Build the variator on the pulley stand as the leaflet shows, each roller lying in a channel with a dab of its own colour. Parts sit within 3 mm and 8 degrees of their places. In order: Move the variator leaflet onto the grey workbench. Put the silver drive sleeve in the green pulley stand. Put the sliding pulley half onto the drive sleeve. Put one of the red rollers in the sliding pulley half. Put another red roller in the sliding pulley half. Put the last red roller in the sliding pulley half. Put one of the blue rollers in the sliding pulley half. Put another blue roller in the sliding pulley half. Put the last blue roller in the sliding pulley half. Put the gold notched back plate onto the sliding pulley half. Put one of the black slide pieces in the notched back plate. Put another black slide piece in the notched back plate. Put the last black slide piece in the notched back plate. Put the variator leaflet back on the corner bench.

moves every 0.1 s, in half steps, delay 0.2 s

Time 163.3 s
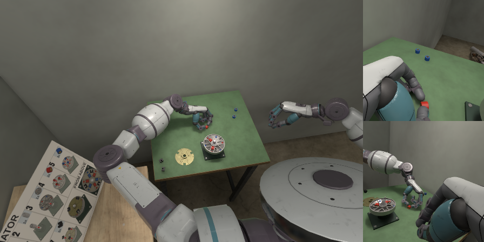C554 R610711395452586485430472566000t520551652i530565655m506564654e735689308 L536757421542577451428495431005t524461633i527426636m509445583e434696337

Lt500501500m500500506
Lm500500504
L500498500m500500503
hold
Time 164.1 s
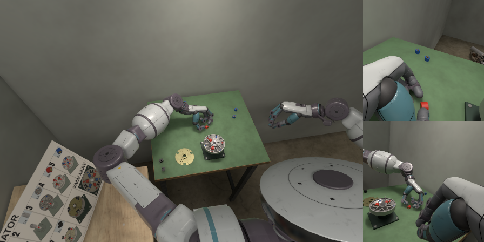C554 R610711395452586485430472566000t520551652i530565655m506564654e735689308 L536756421542577451428495431012t524464633i526419635m509446593e434695337

L504484499516524504500
L504486499523534507500
L507490497527542508500
L506488499531548507500e524490528
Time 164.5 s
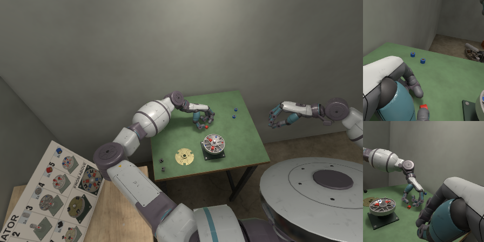C554 R610711395452586485430472566000t520551652i530565655m506564654e735689308 L536753421535581453421499439012t524464633i526419635m509446593e435693339

L507492497532552505500e526490529
L507492497532554503500e528492529
L507492497531556501500e529496527
L507494497529556500500e529496525
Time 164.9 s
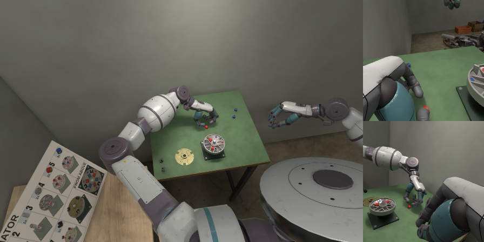C554 R610711395452586485430472566000t520551652i530565655m506564654e735689308 L536752421517591463405505469012t524464633i526419635m509446593e439692344

L505494497529556498500
L504494499529556498500
L505496497530556497500
L504496499528554494500e517494516
